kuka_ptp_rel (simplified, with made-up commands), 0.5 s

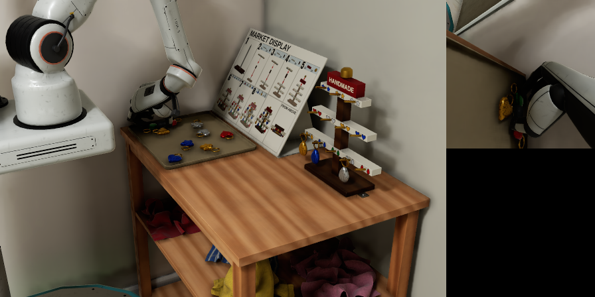R joints -20 47 116 -89 -59 -8, 430 327 8, 29 44 -85, -82 57 2, 13, tips 24 41 154, 25 88 157, 9 62 103, -14 57 92, -30 56 83. Torso joints 567. Camera -146 -1335 726, 41 81 -42, 89 -45 -1

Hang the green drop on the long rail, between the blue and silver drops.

PTP_REL {A1 0.13, A2 -0.27, A3 0.22, A4 0.29, A5 -0.12, A6 -0.11}
GRIP(0.0)
SET_thumb({thumb_x -0.1, thumb_y 1.7, thumb_z -0.5})
SET_index({index_x 1.0, index_y -3.0, index_z -1.1})
SET_middle({middle_x 0.1, middle_y 0.1, middle_z -6.5})
SET_ring({ring_x 0.2, ring_y 0.5, ring_z -5.6})
SET_little({little_x -0.4, little_y 1.4, little_z -4.8})
